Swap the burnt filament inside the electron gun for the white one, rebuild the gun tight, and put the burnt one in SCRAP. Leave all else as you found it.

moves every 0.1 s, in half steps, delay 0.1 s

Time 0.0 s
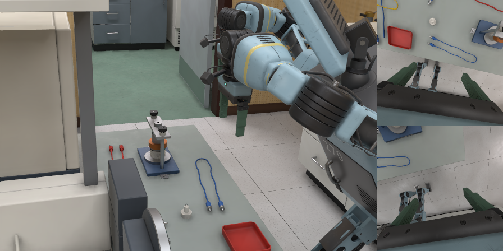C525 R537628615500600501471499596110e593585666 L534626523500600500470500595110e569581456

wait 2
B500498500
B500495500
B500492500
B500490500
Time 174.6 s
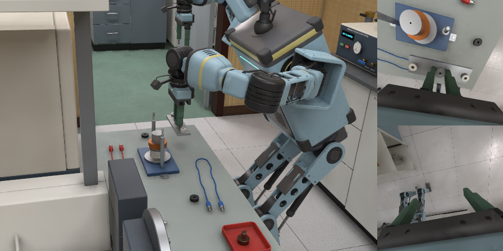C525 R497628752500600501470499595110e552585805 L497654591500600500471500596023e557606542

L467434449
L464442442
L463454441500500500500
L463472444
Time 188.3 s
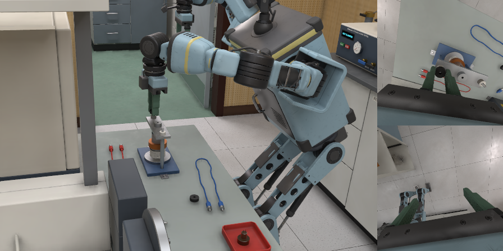C525 R497628752500600501470499595110e552585805 L478645583499600500531500405023e549595552

L504500498498616499500
L504500498498616499500
L505500496497616498500
L505500496497614498500e497504501
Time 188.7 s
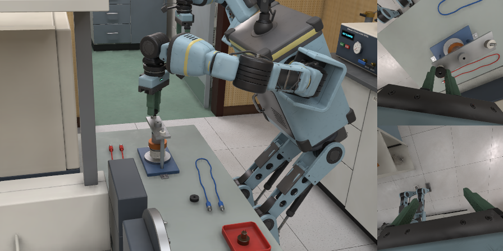C525 R497628752500600501470499595110e552585805 L478645583499600501447500415023e549597551

L503500495497614498500
L503500495498616499500
L503500495497616501500
L503500495497616501500e498504499
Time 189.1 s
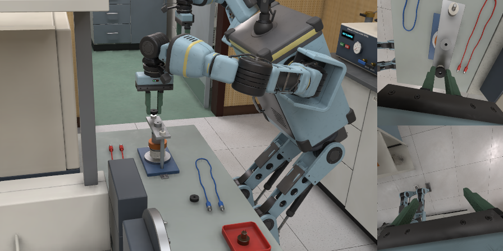C525 R497628752500600500470499595110e552585805 L478645583500600501401500485023e548599551

L503500495497616501500
L501500494497614501500
L501500494497614501500
L501500494497616501500
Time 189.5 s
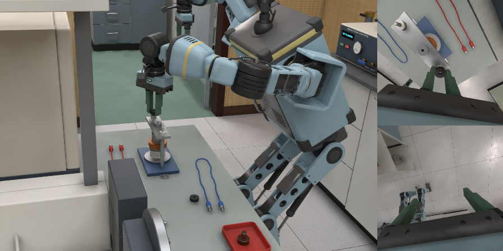C525 R497628753500600500470499595110e552585805 L479645583500600501425499566023e548601551

L500500496497616501500e504502498
L500500496497616501500
L500500496497608501510
L500500496497570501500
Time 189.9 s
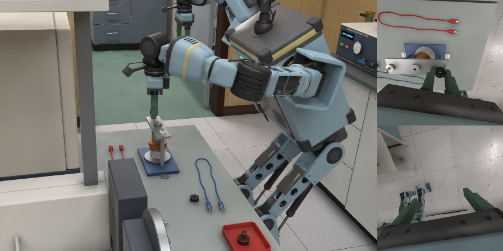C525 R497628752500600500470499595110e552585805 L479645583500600500500500600023e548602551

L499500497499518502500
L500500500500456500500
L500500500500406500500e502490501
L500500500500384500500
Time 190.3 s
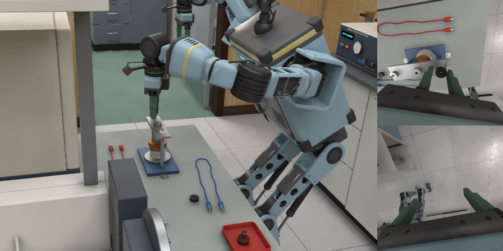C525 R497628752500600501470499595110e552585805 L479645583500600500497500600033e548603550

L500500500500382500500
L500502500502380501500
L500500500502380501500e504488500
L500500500502380501500
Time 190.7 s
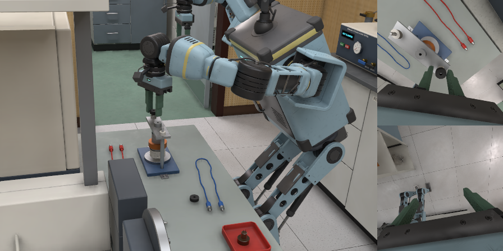C525 R497628752500600501470499595110e552585805 L479645583499600500421500561033e548602551

L500498500500382500500
L500498500500382500500
L500500500502380501500e502488501
L500500500502380501500
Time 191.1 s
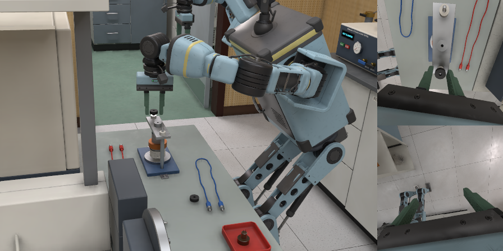C525 R497628752500600501470499595110e552585805 L479645583500600499403500477033e548599551

L500500500502380501500
L500502500500380500500
L499498502500382500500e502486504
L499498502502382501500
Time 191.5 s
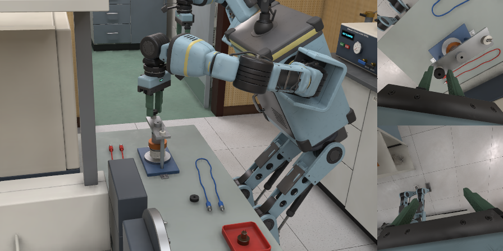C525 R497628752500600501470499595110e552585805 L479645583500600500457500410033e549597551

L500500500502382501500
L501502498500380500500e502486504
L500500500500380500500
L499498502502380501500
